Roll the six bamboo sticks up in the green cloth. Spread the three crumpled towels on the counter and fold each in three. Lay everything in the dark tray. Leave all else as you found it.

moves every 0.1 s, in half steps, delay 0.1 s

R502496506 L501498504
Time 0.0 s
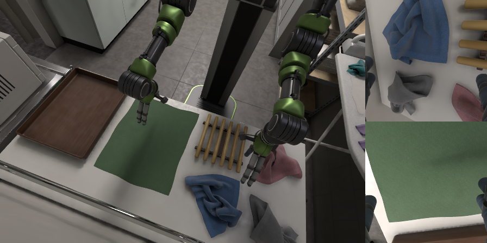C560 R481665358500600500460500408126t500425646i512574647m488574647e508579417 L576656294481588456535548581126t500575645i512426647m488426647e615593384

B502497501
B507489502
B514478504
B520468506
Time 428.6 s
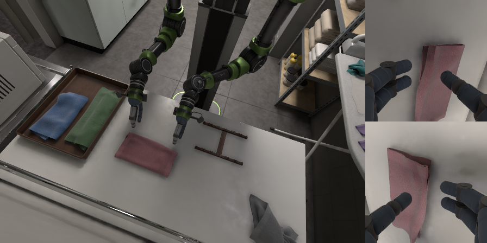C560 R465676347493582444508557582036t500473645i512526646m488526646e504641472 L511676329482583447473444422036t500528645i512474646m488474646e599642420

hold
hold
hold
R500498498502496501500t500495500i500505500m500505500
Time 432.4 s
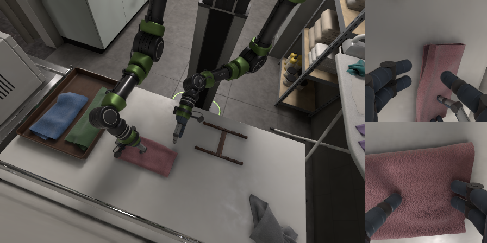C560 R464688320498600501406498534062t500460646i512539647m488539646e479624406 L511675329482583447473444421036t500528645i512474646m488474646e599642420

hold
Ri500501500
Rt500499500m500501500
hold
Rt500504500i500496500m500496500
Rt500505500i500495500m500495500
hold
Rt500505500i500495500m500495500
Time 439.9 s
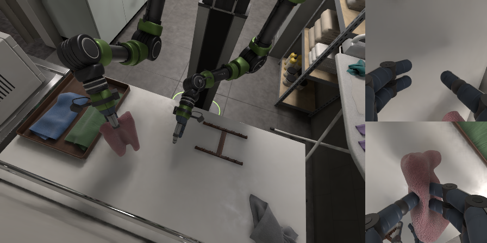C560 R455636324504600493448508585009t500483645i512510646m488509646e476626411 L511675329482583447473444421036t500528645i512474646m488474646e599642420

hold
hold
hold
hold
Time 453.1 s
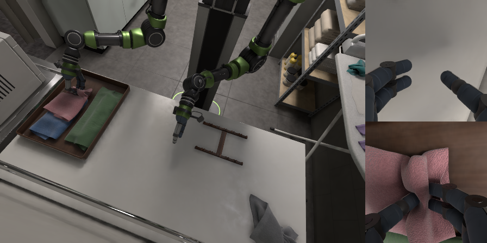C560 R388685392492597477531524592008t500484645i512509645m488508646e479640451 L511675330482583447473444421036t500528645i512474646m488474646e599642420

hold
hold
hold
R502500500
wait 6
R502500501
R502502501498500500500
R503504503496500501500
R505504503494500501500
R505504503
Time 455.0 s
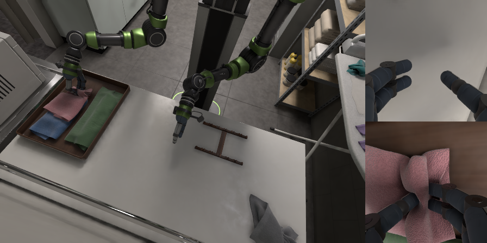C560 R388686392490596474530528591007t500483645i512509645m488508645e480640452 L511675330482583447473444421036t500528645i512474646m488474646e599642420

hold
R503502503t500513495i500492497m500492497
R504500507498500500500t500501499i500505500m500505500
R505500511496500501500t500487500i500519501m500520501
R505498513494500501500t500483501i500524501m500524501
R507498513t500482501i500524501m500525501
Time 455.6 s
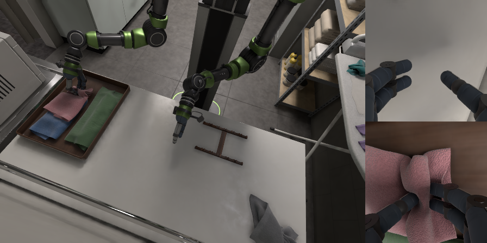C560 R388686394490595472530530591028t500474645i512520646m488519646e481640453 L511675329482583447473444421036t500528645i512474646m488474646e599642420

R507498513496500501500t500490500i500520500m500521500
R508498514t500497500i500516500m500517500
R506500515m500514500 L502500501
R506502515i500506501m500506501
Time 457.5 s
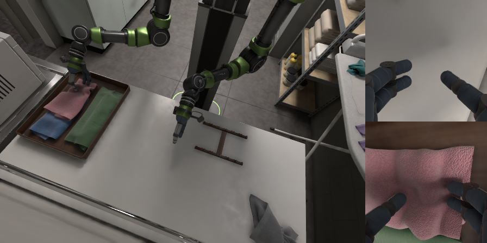C560 R390684400489595471530531590051t500466645i512535647m488534647e485641455 L511675329482583447473444421036t500528645i512474646m488474646e599642420

R505488503
R505480503i500502500m500504500
R510472499i500501500m500502500
R513468495i500498500
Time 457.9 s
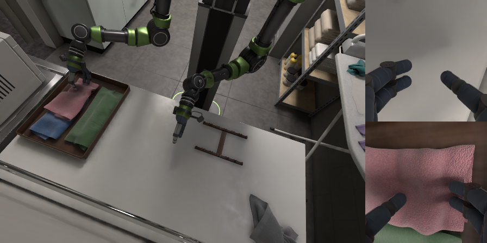C560 R391681400489595471530531590054t500466645i512537647m488538647e485641455 L511675330482583447473444421036t500528645i512474646m488474646e599642420

R520470489i500497500m500496500
R523474486m500495499
R523478486i500497500
R522482488
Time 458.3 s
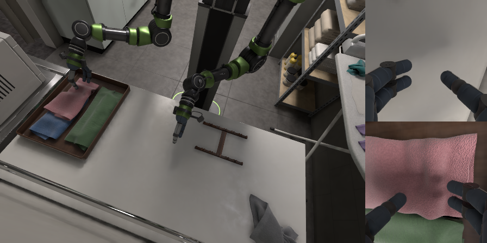C560 R394677398489595471530531590051t500466645i512534647m488534647e487641455 L511675330482583447473444421036t500528645i512474646m488474646e599642420

R516486490i500499500m500499500
R513490493
hold
hold
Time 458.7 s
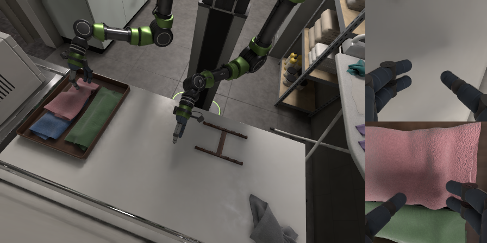C560 R396675396489595471530531590050t500466645i512533647m488533647e489641455 L511675330482583447473444421036t500528645i512474646m488474646e599642420

hold
B500501500
B500508500
B500522500
B500537500
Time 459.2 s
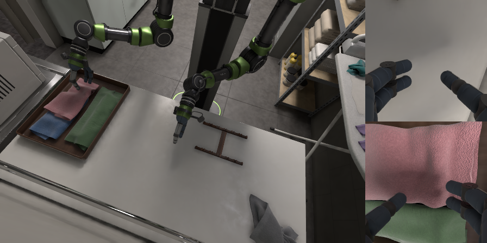C560 R398676395490595470530531590050t500466645i512533647m488533647e492641454 L514675329482583447473444422036t500528645i512474646m488474646e602642419

B500550499
B499557499
B499560500
B499557500
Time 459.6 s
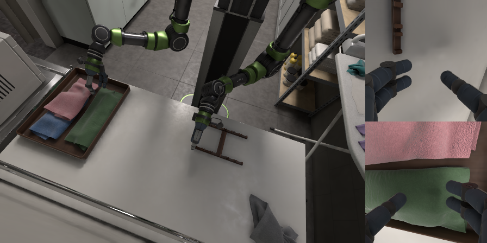C560 R425675386489595471530531590050t500466645i512533647m488533647e514641447 L541675320481583447474444421036t500528645i512474646m488474646e624642412

B500549500
B500536499
B500521500
hold
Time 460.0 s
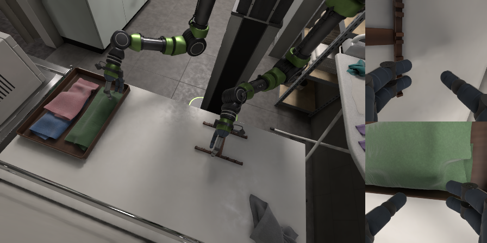C560 R438675382489595471530531590050t500466645i512533647m488533647e529641442 L553675316481583447473444421036t500528645i512474646m488474646e639642406

hold
hold
hold
hold
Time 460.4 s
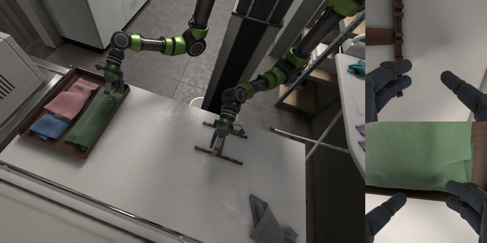C560 R436676383489595471530531590050t500466645i512533647m488533647e529641442 L551675316482583447473444422036t500528645i512474646m488474646e639642407

hold
R514492492t500501500i500499500m500499500 L514496498502498499500 B500500500
R523490484500496500500t500509498i500493499m500494499 L520492499504496499500
R543484468500494500500t500503500i500497500m500497500 L534486497506494500500
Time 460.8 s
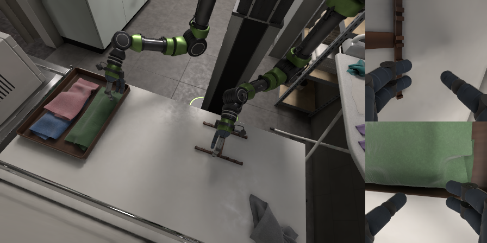C560 R438674381489595471530531590047t500467645i512532647m488532646e530641442 L553675316482584448474445421036t500528645i512474646m488474646e639642407

R563476455500490500500t500510498i500492499m500492499 L550480493508492500500
R584470441498488501500t500498501i500501500m500500501 L568476491510490499500
R596466432498486501500i500501500 L578474488512488499500
R603468428498484501500 L578474488514488498500
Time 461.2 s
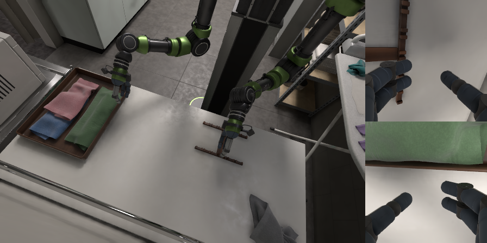C560 R451670372491595470524531592040t500471645i512529646m488528647e535642443 L563671314485587452478450416036t500528645i512474646m488474646e643642409

R603470428498484499500 L574476489514488498500
R603476428498484499500m500501500 L568478491512488499500
R601480428498484499500 L566480493512488499500
R603486428498482499500 L564482494510490499500
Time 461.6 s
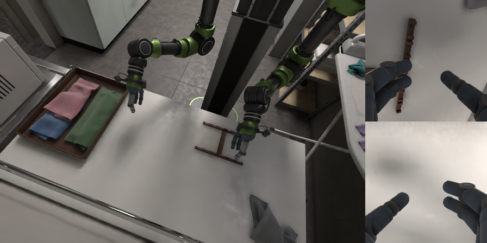C560 R471666357495595468513532594043t500469646i512530646m488530647e539642446 L577667312489591459485458410036t500528645i512474646m488474646e645642411

R606490429498482499500 L563484494510490499500
R608494431498482501500 L558486493510492499500
R608498431498482501500 L557488496510492499500
R608500431498482499500 L553490497508492500500
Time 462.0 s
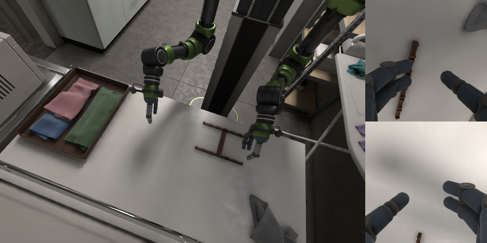C560 R490665344498595467503533594043t500469646i512530646m488530647e540642447 L587665311491593465489464407036t500528645i512474646m488474646e646642413

R608500431498482499500 L551490497508492500500
R609500433498482499500 L547490498508494500500
R609498433498482499500 L547490498508494500500
R609500433498482499500 L547492498508494500500
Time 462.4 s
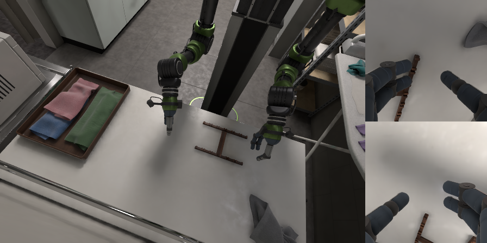C560 R509665331502594467493533594043t500469646i512530646m488530647e538642444 L596664311492595469493469405036t500528645i512474646m488474646e646642414

R609500434498482499500 L545492499508494500500
R609500434498480499500 L543492499506496500500
R607500435498480499500 L541492500506496500500
R609500434498480499500 L541494500506494500500
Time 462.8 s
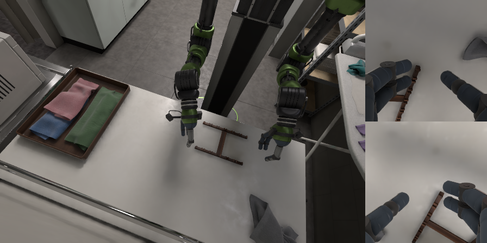C560 R526665321506594467483534593043t500469646i512530646m488530647e537641438 L603663310493596473496472404036t500528645i512474646m488474646e646642415

R609500434498482499500 L539494498506494500500
R609500434498482499500 L537494499506494500500
R607500433498482499500 L535494499506496500500
R609502433498482499500 L535494501507496502500
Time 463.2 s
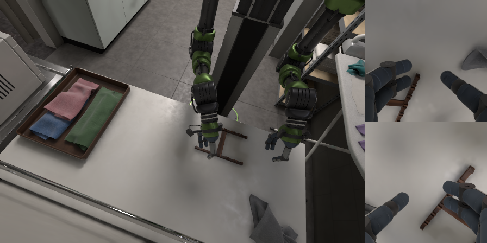C560 R546666309509594467473535590043t500469646i512530646m488530647e538640427 L609662310493597477499476403036t500528645i512474646m488474646e645642415

R609504433498482499500 L533494502505496503500
R607510433498482499500 L533494502504496501500
R605516435498482499500 L531494500504496501500
R602522438498482499500 L527494501504496501500
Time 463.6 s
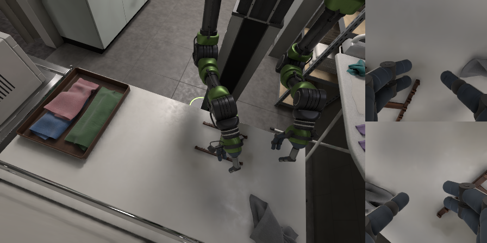C560 R567668295514593467463536586043t500469646i512530646m488530647e542637415 L616661310492598480502480402036t500528645i512474646m488474646e645642415

R596524442498482499500 L525494502504496501500
R585524447498484499500 L521496503504496501500
R573522454498488499500 L517496502
R559520464498490499500 L513496503
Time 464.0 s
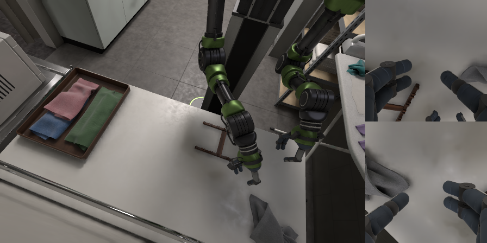C560 R582673285517593468455536582043t500469646i512530646m488530647e547632404 L619660310492598482504482402036t500528645i512474646m488474646e644642415

R547516473498492499500 L509496504502498499500
R534512481 L507498504
R522506488498496501500
R511502495
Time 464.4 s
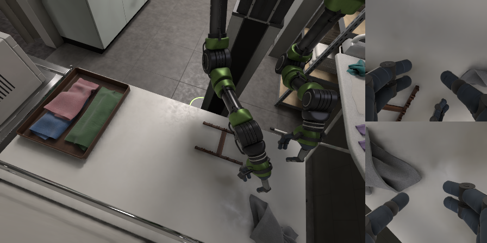C560 R588675282518593468452537580043t500469646i512530646m488530647e550629398 L621660310492598483505483402036t500528645i512474646m488474646e644642415

R504500499500498500500
hold
hold
hold
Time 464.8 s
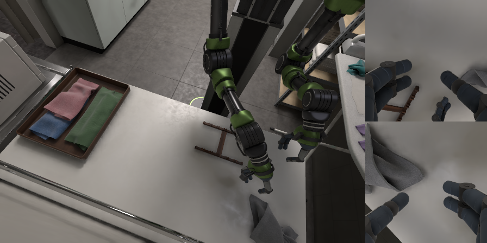C560 R588675281519593468452537580043t500469646i512530646m488530647e550628398 L621660310492598483505483402036t500528645i512474646m488474646e644642415

hold
hold
R497498505 L499498502
L497498503
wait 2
R499498502
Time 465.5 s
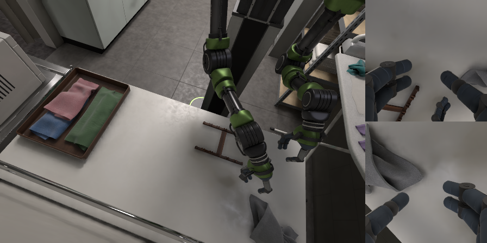C560 R588675282519593468452537580043t500469646i512530646m488530647e550628398 L620660310492598483505483402036t500528645i512474646m488474646e644642415

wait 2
R499496502
Re499506498 L501496502e498508494
Re499514498 Le498516492
Re499522498 Le497524488
Re499526498 L499498502e496528485
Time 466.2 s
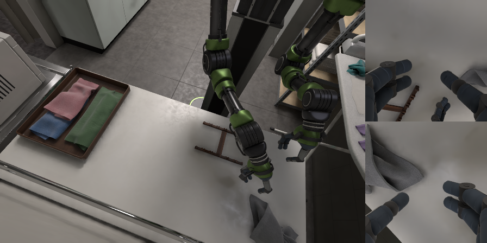C560 R588675282519593468452537580043t500469646i512530646m488530647e550630398 L621660310492598483505483402036t500528645i512474646m488474646e644644414

Re499532498 Le495534483
Re501536496 Le494540479
Re501540496 L499496502e493544475
Re500542494 Le492546471
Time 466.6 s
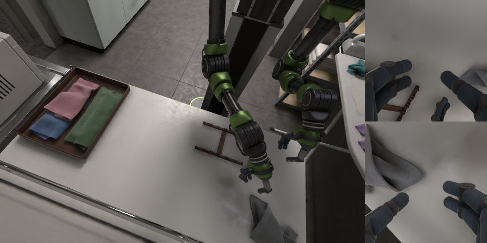C560 R588675282519593468452537579043t500469646i512530646m488530647e550637398 L621660310492598482505483402036t500528645i512474646m488474646e643650410

R499496502e500544494 Le492548469
Re502544491 Le491548465
Re502544491 Le491548465
Re501542489 Le490548463
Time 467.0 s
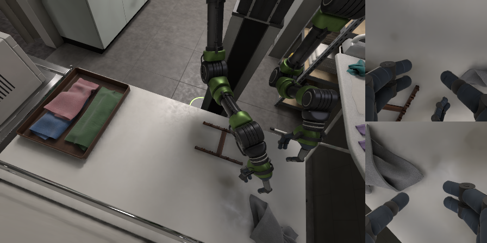C560 R588675282519593468452537579043t500469646i512530646m488530647e550645397 L621660310492598482505483402036t500528645i512474646m488474646e642659405

Re501542489 Le490546461
Re503542487 Le489546459
Re503542487 Le489546459
Re503542487 L499500502e489544457
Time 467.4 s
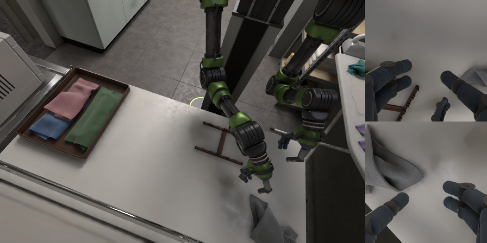C560 R588675282519593468452537579043t500469646i512530646m488530647e550652395 L621660310492598483505483402036t500528645i512474646m488474646e640667399

R499500502e503540487 Le488544455
Re502538485 Le489540457
Re503532487 Le490532461
Re501524489 Le492524469
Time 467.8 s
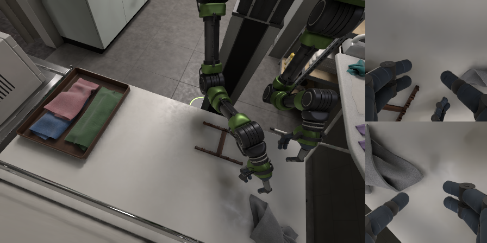C560 R588675282519593468452537579043t500469646i512530646m488530647e551659393 L620660310492598482505483402036t500528645i512474646m488474646e638674391

Re502518491 Le494518477
L501500502
hold
hold
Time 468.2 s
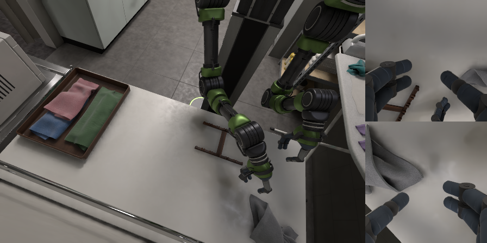C560 R588675282519593468452537579043t500469646i512530646m488530647e551661392 L621660310492598483505483402036t500528645i512474646m488474646e637676388

R501500502 L499500502
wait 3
R500500500502500499500m500499500
R501502496504502501500t500508498i500494499m500493498
R505506486507502504500t500503500i500497500m500497500
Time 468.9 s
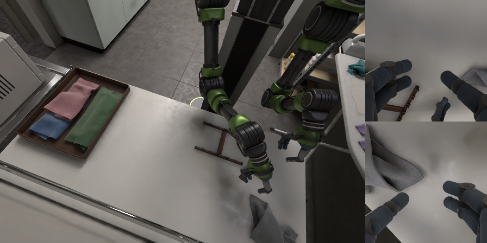C560 R588675281518593470452536580038t500472645i512528646m488527646e551661391 L621660310492598483505483402036t500528645i512474646m488474646e637676389

R507508480512502507500t500510498i500493499m500492498
R510512475515502511500t500499501i500500501m500500501
R511514470517502510500
R513516470517504510500m500503501
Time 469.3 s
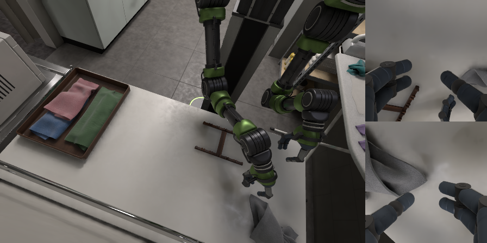C560 R590678277513596477451526583034t500474645i512526647m488525647e554655384 L621660310492598483505483402036t500528645i512474646m488474646e637676389

R512518468517504510500i500501500
R514518467517504510500
R514520467517502510500
R515518469515502509500
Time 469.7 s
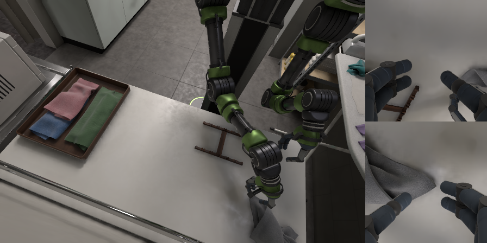C560 R593682270506599489452512587037t500473646i512526647m488527647e558645375 L621660310492598483505483402036t500528645i512474646m488474646e637676389

R513520472515504509500
R514520474512504507500
R511518479510502506500
R509518485507500504500
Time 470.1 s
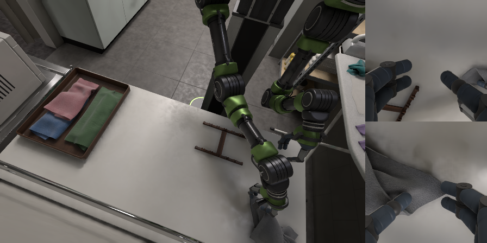C560 R595686265502600497453503588037t500473646i512526647m488527647e561632367 L621660310492598483505483402036t500528645i512474646m488474646e637676389

R506518490507500502500
R503516495505500503500
R502514499
R501510502502500501500
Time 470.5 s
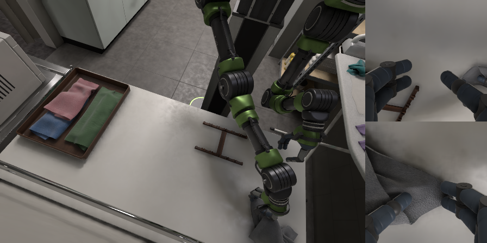C560 R596689264500600500453500588037t500473646i512526647m488527647e563622362 L621660310492598483505483402036t500528645i512474646m488474646e637676389

R499506502
hold
hold
hold
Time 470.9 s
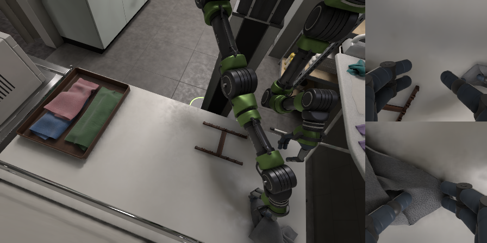C560 R596690264500600501453499588036t500473645i512527647m488527647e563619361 L621660310492598483505483402036t500528645i512474646m488474646e637676389

Rt500504500i500496500m500495500
Rt500505500i500495500
Rm500495500
Rt500505500i500495500m500495500
Rt500505500i500495500m500495500
Ri500495500m500495500
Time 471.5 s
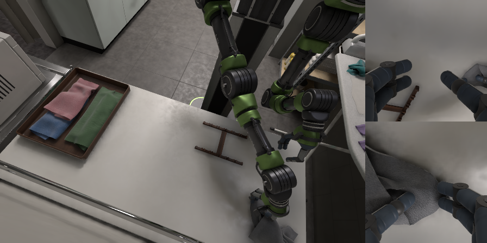C560 R596690264500600501453499588024t500479645i512520647m488521647e563619361 L621660310492598483505483402036t500528645i512474646m488474646e637676389

Rt500505500i500495500m500495500
Rt500505500i500495500m500495500
Ri500495500m500495500
Rt500505500i500495500m500495500
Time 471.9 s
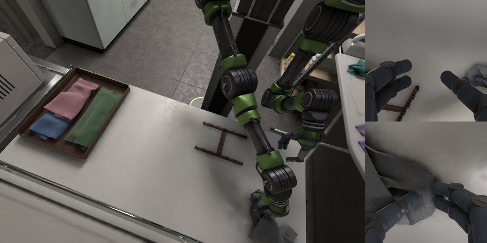C560 R596690264500600501453499588015t500484645i512516647m488516647e563619361 L621660310492598483505483402036t500528645i512474646m488474646e637676389

Rt500505500i500495500m500495500
Ri500495500m500495500
Rt500505500i500495500m500495500
Rt500505500i500495500m500495500
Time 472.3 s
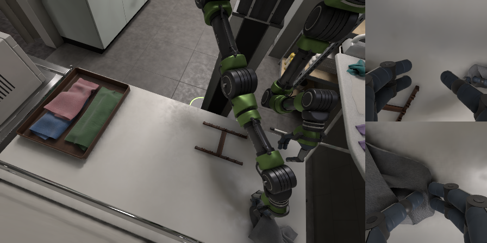C560 R596690264500600501453499588003t500490645i512510647m488509647e563619361 L621660310492598483505483402036t500528645i512474646m488474646e637676389

Rt500505500i500495500m500495500
R498502507t500505500i500494500m500494500
Rt500501499i500493499m500494499
Ri500492499m500492499
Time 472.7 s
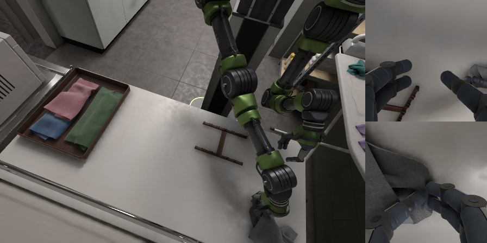C560 R596689264500600501453499588001t500490647i512508648m488508648e563619361 L621660310492598483505483402036t500528645i512474646m488474646e637676389

Rt500506498i500495498m500495498
Rt500513495i500492496m500492496
Rt500519492i500488494m500489494
Rt500520491i500486493m500487493
Rt500519491
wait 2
